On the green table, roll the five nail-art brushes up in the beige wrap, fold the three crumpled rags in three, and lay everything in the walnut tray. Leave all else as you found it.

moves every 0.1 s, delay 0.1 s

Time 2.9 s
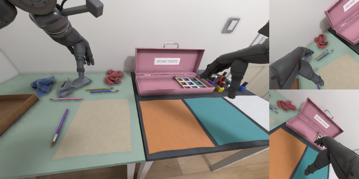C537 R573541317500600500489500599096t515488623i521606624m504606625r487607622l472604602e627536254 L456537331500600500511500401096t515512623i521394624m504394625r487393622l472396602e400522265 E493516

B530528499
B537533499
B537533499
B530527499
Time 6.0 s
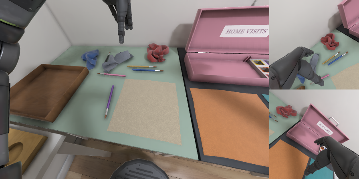C552 R597536294500600500518500598096t515488623i521606624m504606625r487607622l472604602e631531218 L489532342500600500482500402096t515512623i521394624m504394625r487393622l472396602e416517295 E512532

Li495500500m501558464r501561474l505549500
Lm502544455r502555453l507563474
Li498500500m502520465r500530452l504543454
Lm501505485r500508472l501515461
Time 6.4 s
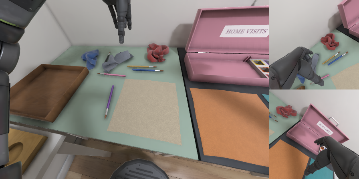C552 R597536294500600500518500598096t515488623i521606624m504606625r487607622l472604602e631531218 L489532342500600500482500402072t515512623i516396624m505454586r488458587l478456592e416517295 E512532

Lm500502493r501501488l500501482
Lm500500495l501500494
L502502500t500495501i500505501r501500497l501500496
L507509501t500490501i500510501
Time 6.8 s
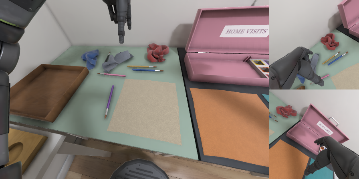C552 R597536294500600500518500598096t515488623i521606624m504606625r487607622l472604602e631531218 L489532342500600500482500402072t515512623i515395624m506456575r490460567l478461562e417517295 E512532

L512515503t500488501i500511501
L515518504t500489500i500513496
L515518504500499500500t500489494i500513488
L514519503t500488487i501514483
